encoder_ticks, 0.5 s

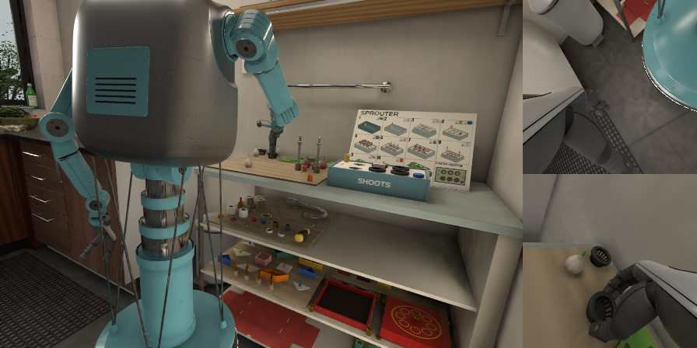R joints 56 10 -38 53 29 -55 7, 668 -140 798, 0 0 -100, 96 28 0, 49, tips 15 12 125, 24 76 126, 7 77 126. L joints -17 27 -38 58 -10 -25 49, 28 340 444, -54 17 -83, -84 -1 54, 96, tips 15 12 123, 21 -106 124, 4 -106 125. Torso joints 293. Base. Camera -650 -522 1007, 92 31 -23, 32 -95 4
2689,2163,1616,2655,2381,1424,2132,49,15,12,125,24,76,126,7,77,126,1858,2359,1621,2711,1932,1759,2608,96,15,12,123,21,-106,124,4,-106,125,293,0,0,2048

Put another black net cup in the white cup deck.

2693,2172,1620,2690,2381,1391,2142,32,15,25,124,24,70,125,7,69,124,1858,2358,1621,2711,1932,1759,2608,96,15,12,123,21,-106,124,4,-106,125,293,0,0,2048
